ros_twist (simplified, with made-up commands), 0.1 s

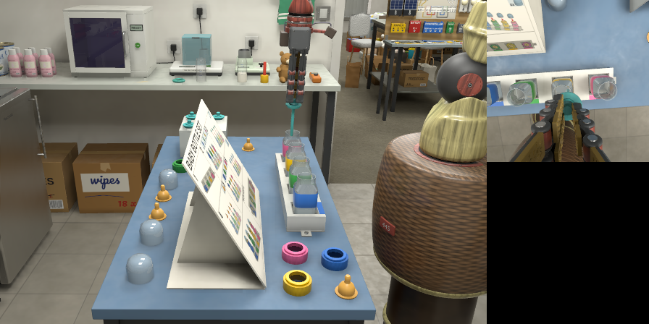R 372 -231 263, 1 -1 -100, -37 -93 1, 10. Base. Camera 924 867 578, -32 -86 -39, -94 35 1

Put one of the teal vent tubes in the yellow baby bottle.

twist: {linear: {x: -0.014, y: 0.038, z: -0.016}, angular: {x: 0.02, y: 0.05, z: 0.05}}
gripper: {position: 0.000}
cmd_vel: {linear: {x: 0.000, y: 0.000}, angular: {z: 0.00}}
